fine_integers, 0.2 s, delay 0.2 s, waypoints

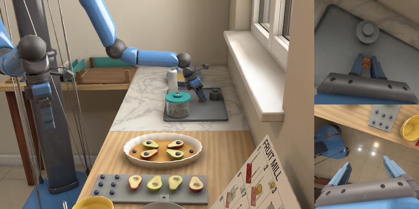R 610 -99 233, 2 1 -100, 100 -9 2, 94. L 322 677 24, 11 41 -91, 96 -27 0, 26. Base. Camera 1608 -216 671, -82 41 -40, 46 88 -5
60972,-9932,23307,23210,21160,359,9400,32199,67694,2384,-22602,-17141,-5010,2621,0,0,0

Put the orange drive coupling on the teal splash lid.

60959,-9953,23309,23209,21160,361,9400,32268,67434,4747,-22524,-17236,-4993,0,-4,-11,-4
